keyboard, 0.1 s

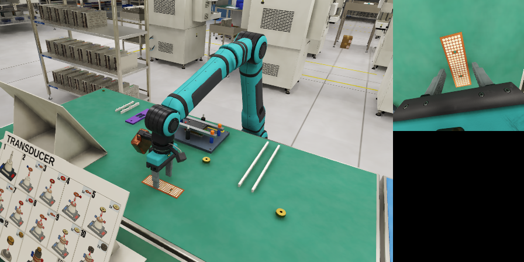R -80 624 738, 0 100 0, -49 0 -87, 62. Camera 1460, 3 50 86, 100 -6 0

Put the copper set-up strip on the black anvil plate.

> f4
